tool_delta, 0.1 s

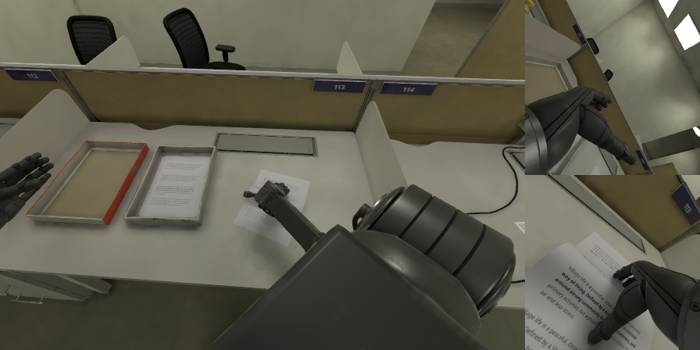R 47 721 462, 1 100 1, 38 -1 93, 81, tips 12 -14 101, 17 90 104, 3 95 103, -11 86 102, -23 86 87. L -405 308 261, 76 -16 63, 59 -22 -78, 81, tips 13 10 103, 18 -89 104, 3 -89 105, -11 -90 102, -24 -88 86. Camera 1480, 0 78 63, 100 0 0

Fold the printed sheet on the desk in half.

R499498503502500500488t500514503i500489502m500487502r500487500l500491504 L500499501
